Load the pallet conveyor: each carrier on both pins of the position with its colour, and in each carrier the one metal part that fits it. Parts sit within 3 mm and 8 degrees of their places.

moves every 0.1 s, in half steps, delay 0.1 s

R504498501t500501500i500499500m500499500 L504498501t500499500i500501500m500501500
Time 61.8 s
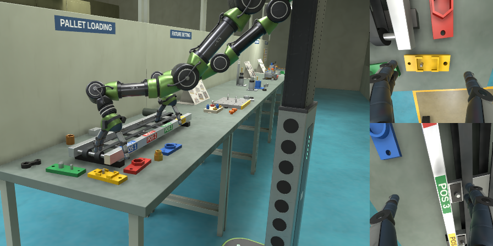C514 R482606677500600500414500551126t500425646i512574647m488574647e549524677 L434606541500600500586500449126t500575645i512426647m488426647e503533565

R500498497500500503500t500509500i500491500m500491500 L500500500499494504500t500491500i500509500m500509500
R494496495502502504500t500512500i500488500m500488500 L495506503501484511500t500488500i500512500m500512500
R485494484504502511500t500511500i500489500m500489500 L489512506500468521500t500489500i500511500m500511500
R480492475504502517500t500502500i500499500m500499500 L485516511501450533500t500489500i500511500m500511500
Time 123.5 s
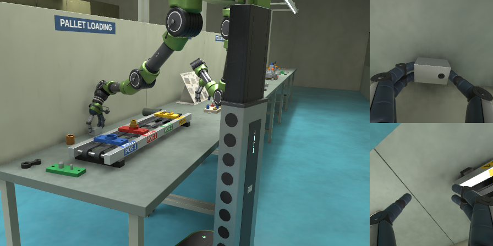C514 R535591777500600500424500435080t500451645i512548647m488548647e560573697 L377623686492600503460500408059t500539645i512463646m488463646e451546643

L587452565495540493500
L614448583494552492500
L625448587494556492500
L631446587495560493500
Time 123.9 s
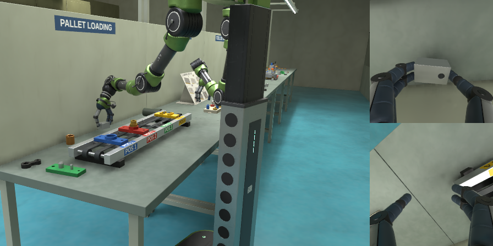C514 R535591777500600500424500435080t500451645i512548647m488548647e560573697 L389616696496600502443499418059t500539645i512463646m488463646e459551645

L632446585497560495500
L635446582498562496500
L635446580498560496500
L637444577500562497500
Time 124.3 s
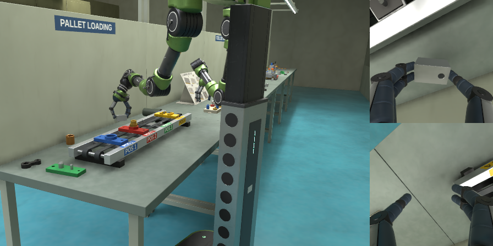C514 R536591777500600500424500435080t500451645i512548647m488548647e560573698 L409608709499600500421499439059t500538645i512463646m488463646e471555647

L640446574501562496500
L643448571501564496500
L641450569501564496500
L644456566501564496500
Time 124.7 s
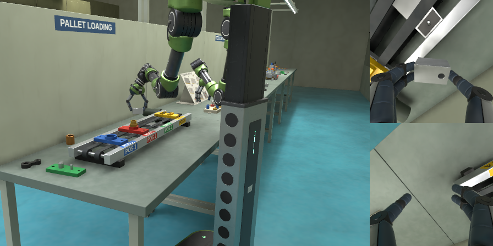C514 R536591777500600500424500435080t500451645i512548647m488548647e560573698 L435599724501600499403501475058t500538645i512463646m488463646e481557648

L645464565502564494500
L646482560501564493500
L639500557501562493500
L611516543501550493500
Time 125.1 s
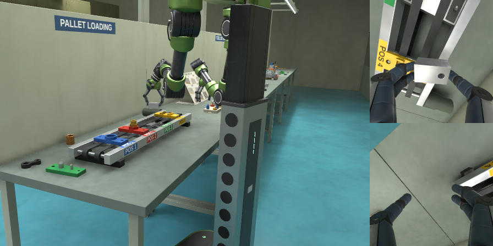C514 R536591777500600500424500435080t500451645i512548647m488548647e560573698 L459593735503600499401504512059t500538645i512463646m488463646e490557651

L577522527501536496500
L541516514501520496500
L516508503
L504500498
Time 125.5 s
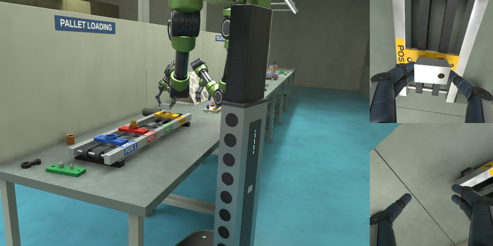C514 R536591777500600500424500435080t500451645i512548647m488548647e560573698 L475596741505600497407506536059t500538645i512463646m488463646e496557652

hold
hold
hold
L503502497
L503506497
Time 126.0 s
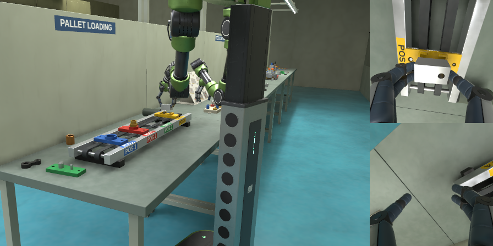C514 R535591777500600500424500435080t500451645i512548647m488548647e560573698 L475596741506600497407507537059t500538645i512463646m488463646e496557652

L504510495502500501500
L502510494
L502510494
L501510496
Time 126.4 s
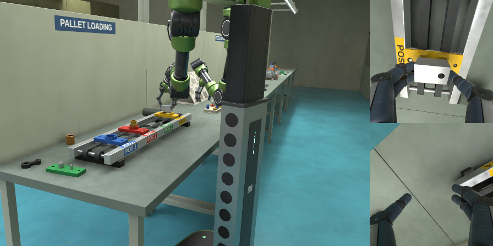C514 R535591777500600500424500435080t500451645i512548647m488548647e560573698 L476598741506600498407506537059t500538645i512463646m488463646e496558651

L503508497
L501506498
L500502500
L499502502
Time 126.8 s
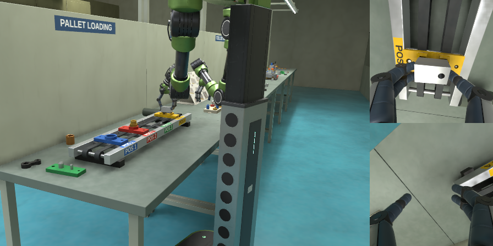C514 R535591777500600500424500435080t500451645i512548647m488548647e560573698 L476600741506600498407506537059t500539645i512463646m488463646e496558651

L499502502
L498504499
L501506496507500501500
L502508491511500502500
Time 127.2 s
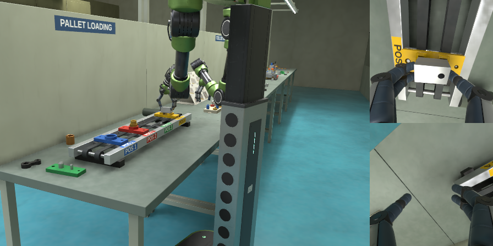C514 R536591777500600500424500435080t500451645i512548647m488548647e560573698 L476601742506600498407506537058t500538645i512463646m488463646e496558651

L502510489516500503500
L502508489516500503500
L502506491511500502500
L502502494507500501500
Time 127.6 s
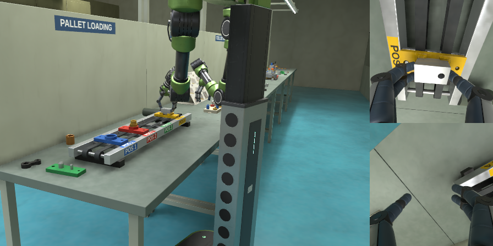C514 R535591777500600500424500435080t500451645i512548647m488548647e560573698 L476603741504600506407502538058t500539645i512463646m488463646e497561646

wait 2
Lt500485498i500513498m500513498
L500496497t500494499i500505499m500506499
R501498496 L500492497t500501500i500499500m500499500
L500486497t500502500i500498500m500498500
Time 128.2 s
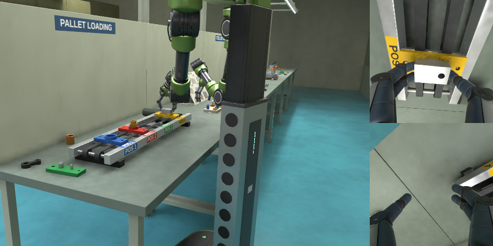C514 R535591777500600500424500435080t500451645i512548647m488548647e560573698 L476603741504600508407501538059t500539645i512463646m488463646e497562644

L500476497t500503500i500497500m500497500
L498468496t500503500i500496500m500496500
L488464487498496499500t500507500i500493500m500493500
L471462475498492499500t500505500
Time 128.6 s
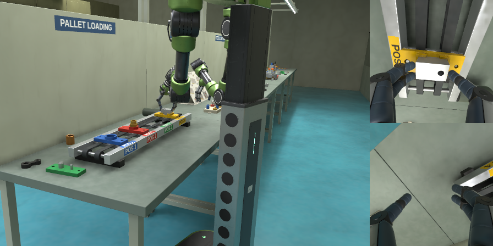C514 R536591777500600500424500435080t500451645i512548647m488548647e560573697 L476600741504600508407501538065t500542645i512460646m488460646e497562645

L438464452496482499500
L411466431496474499500i500498500m500498500
L387476413493468499500
L377492404493466499500
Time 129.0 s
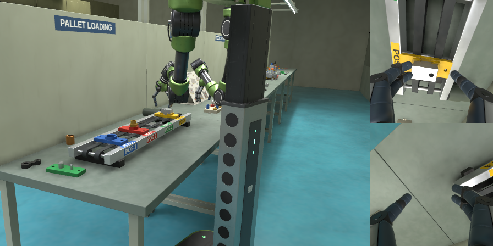C514 R536591777500600500424500435080t500451645i512548647m488548647e560573698 L468594735504600507405502530076t500547645i512455646m488455646e494562643

L372506400493464499500
L374514399494464500500
L375518397494466500500
L378520397495466503500
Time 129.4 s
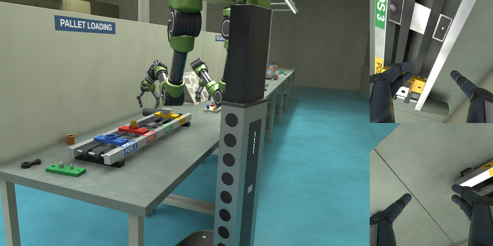C514 R535591777500600500424500435080t500451645i512548647m488548647e560573698 L447594719504600504401504510076t500547645i512454646m488454647e488565637

L376522395495466503500
L378522397495464503500
L376522395496464502500
L379522395496466502500
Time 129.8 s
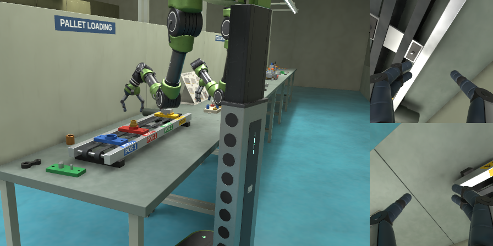C514 R536591777500600500424500435080t500451645i512548647m488548647e560573698 L426598702503600502401503490076t500547645i512454646m488454647e482567630

L378522394496466502500
L380522394496466502500
L380520394497466503500
L382522392497466503500
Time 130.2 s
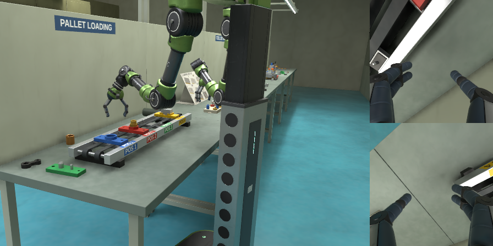C514 R535591777500600500424500435080t500451645i512548647m488548647e560573698 L405602685502600501405502470076t500547645i512454646m488454647e475566626

L380522391497466503500
L381522389497466503500
L383522391497466503500
L386524391499468504500
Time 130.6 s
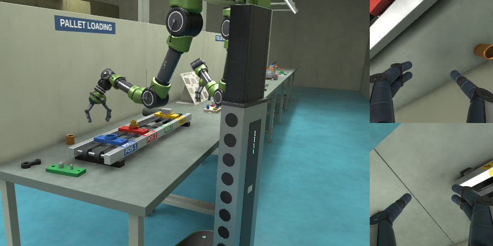C514 R535591777500600500424500435080t500451645i512548647m488548647e560573697 L384606667502600500412501452076t500547645i512454646m488454647e467564624

L390530392500468503500
L396534394500470503500
L417532412500474503500
L440528435500482503500
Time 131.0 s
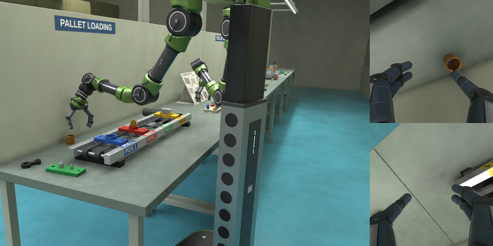C514 R535591777500600500424500435080t500451645i512548647m488548647e560573697 L365611649501600500423501436076t500547645i512454646m488454647e455560621

L468516464
hold
hold
L503498500
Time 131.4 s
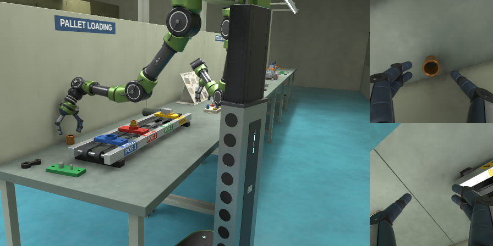C514 R535591777500600501424500435080t500451645i512548647m488548647e560573697 L357615641500600500428500430076t500547645i512454646m488454647e450557619

L503498500500500500500
hold
L501504498t500494500i500505500m500505500
L501514498
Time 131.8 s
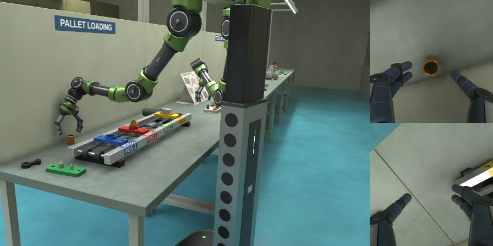C514 R535591777500600500424500435080t500451645i512548647m488548647e560573697 L357615641500600500428500430076t500547645i512454646m488454647e450556619

L503522500t500494500i500505500m500505500
L503524500t500495500i500505500m500505500
L503524500t500495500i500505500m500505500
L503524500t500495500i500505500m500505500
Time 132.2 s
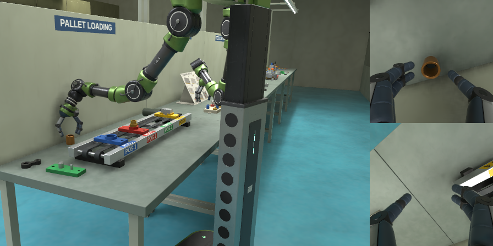C514 R535591777500600500424500435080t500451645i512548647m488548647e560573697 L357618641500600500428500430064t500541645i512459646m488459647e449556619

L502522501t500495500i500505500m500505500
L503520500t500495500i500505500m500505500
L503516500t500496500i500505500m500505500
L501514498t500496500i500505500m500505500
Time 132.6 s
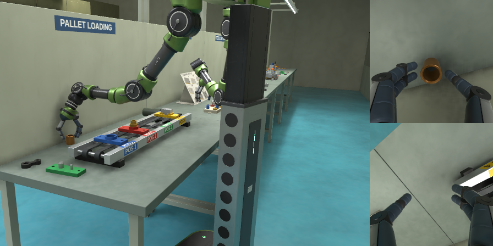C514 R535591777500600501424500435080t500451645i512548647m488548647e560573697 L357621641500600500428500430054t500536645i512464646m488464647e449556620

L501510498t500496500i500505500m500505500
L501504498t500496500i500505500m500505500
Lt500496500i500505500m500505500
Lt500496500i500505500m500505500
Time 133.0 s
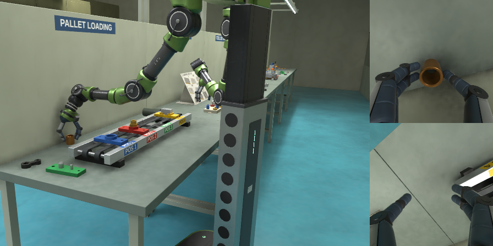C514 R535591777500600500424500435080t500451645i512548647m488548647e560573697 L357624641500600500428500430043t500530645i512471646m488471647e449556620

Lt500496500i500505500m500505500
Lt500501500i500505500m500505500
Lt500500501i500501500m500501500
Lt500493499i500504499m500505499
Lt500485496i500508497m500509497
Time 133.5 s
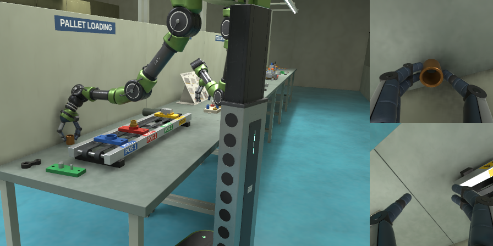C514 R535591777500600500424500435080t500451645i512548647m488548647e560573697 L357624641500600500428500430037t500529646i512476647m488475647e449556620

Lt500481494i500512496m500513496
Lt500483494
L502498501t500483494i500513496m500514496
hold
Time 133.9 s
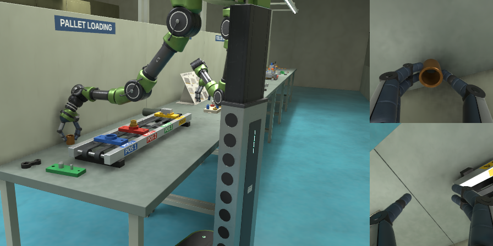C514 R535591777500600500424500435080t500451645i512548647m488548647e560573697 L357624641500600500428500430033t500526645i512476646m488475647e449556620

hold
L503498500
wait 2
L501492498
L504484498
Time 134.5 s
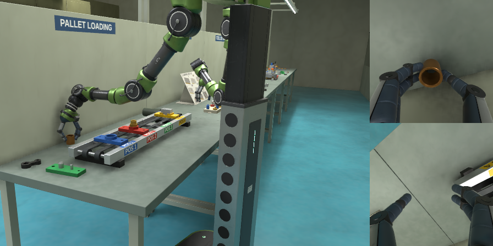C514 R535591777500600501424500435080t500451645i512548647m488548647e560573697 L357624641500600500428500430033t500526645i512476646m488475647e449556620

L515470489500498500500
L531456479500496500500
L562438459500494500500
L589422440500492500500
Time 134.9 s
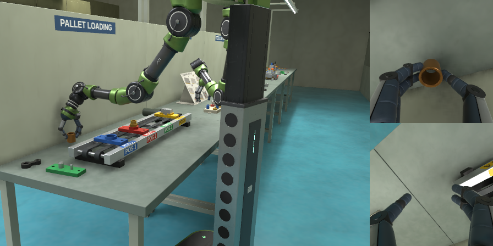C514 R535591777500600500424500435080t500451645i512548647m488548647e560573697 L360620640500600500429500429033t500526645i512476646m488475647e451558619

L614412424500492500500
L624410417500490500500
L629412416501490498500
L630418414500490497500
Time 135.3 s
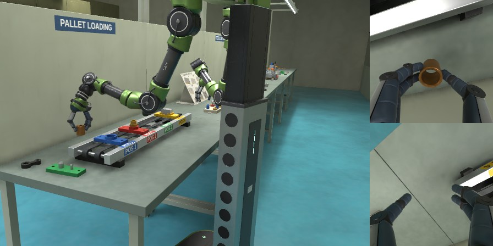C514 R535591776500600500424500435080t500451645i512548647m488548647e560573697 L378606628499600500433500426033t500526645i512476646m488475647e467567611

L633430414500492497500
L638446413500492497500
L641472413501492496500
L639496416501492496500
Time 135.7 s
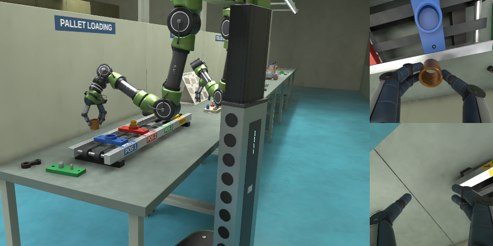C514 R535591777500600500424500435080t500451645i512548647m488548647e560573698 L400595613500600501437501423033t500526645i512476646m488475647e484573603

L614514432
L582520452500496497500
L545516475
L520510489
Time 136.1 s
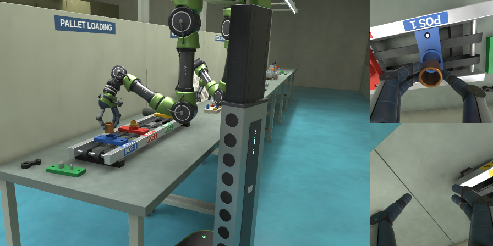C514 R536591776500600501424500435080t500451645i512548647m488548647e560573698 L418596603501600502439502421033t500526645i512476646m488475647e503574597

hold
hold
hold
hold
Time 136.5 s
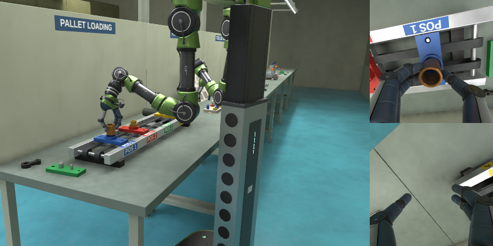C514 R535591777500600500424500435080t500451645i512548647m488548647e560573698 L419598602502600502440502420033t500526645i512476646m488475647e506574596

L503500497
L501504498502500501500
L501508498
L501510498500500503500
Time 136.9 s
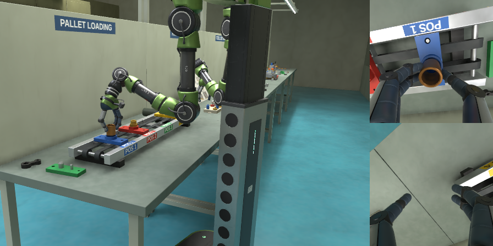C514 R535591777500600500424500435080t500451645i512548647m488548647e560573698 L419598602502600502440503420033t500526645i512476646m488475647e507574596

L501512498
L503512497
L501512498
L501510498
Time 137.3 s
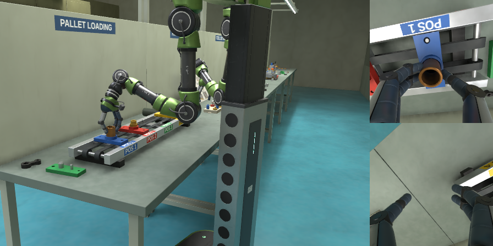C514 R535591777500600500424500435080t500451645i512548647m488548647e560573698 L419600602501600502439502420033t500526645i512476646m488475647e508574596

L501510498
L501510498
L501508498
hold
